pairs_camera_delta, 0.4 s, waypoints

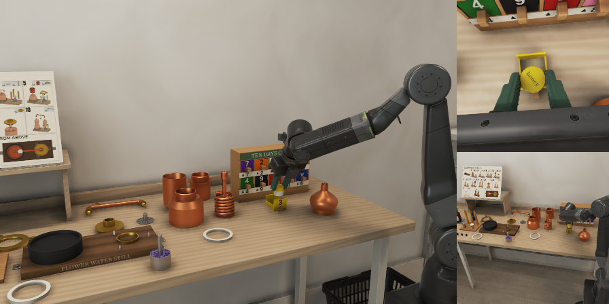R 172 114 1354, -20 74 64, 92 -9 39, 32. Base. Camera 506, 0 -97 -23

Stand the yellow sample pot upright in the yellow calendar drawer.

position x=-7 y=+32 z=+22 rotation rx=+0.4 ry=-1.0 rz=+0.0 grip=-4 | base forward=+0 left=+0 turn_left=+0.0
